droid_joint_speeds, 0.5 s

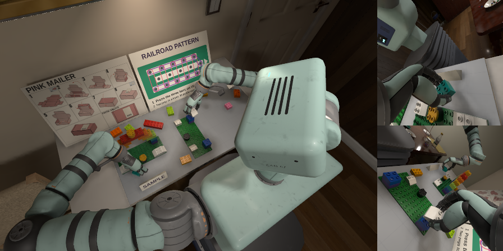R joints 62 44 -48 104 117 -87 -9, 432 -50 110, -1 -1 -100, -14 99 -1, 26, tips 13 19 104, 18 57 105, 3 57 105. L joints 54 85 -63 117 148 -93 -76, 309 288 64, 0 0 -100, 76 65 0, 26, tips 12 -18 104, 17 -57 105, 3 -57 105. Torso joints 252. Base. Camera 35 232 798, 42 -28 -86, -50 -86 4

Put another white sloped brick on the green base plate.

[-0.08, -0.36, -0.19, -0.09, -0.64, 0.25, 0.34, 0.86, -0.002, -0.010, 0.005, 0.001, 0.005, 0.002, 0.000, 0.003, 0.001, 0.00, 0.00, 0.00, 0.00, 0.00, 0.00, 0.00, 0.86, 0.000, 0.000, 0.000, 0.000, 0.000, 0.000, 0.000, 0.000, 0.000, 0.001, 0.000, 0.000, 0.000]
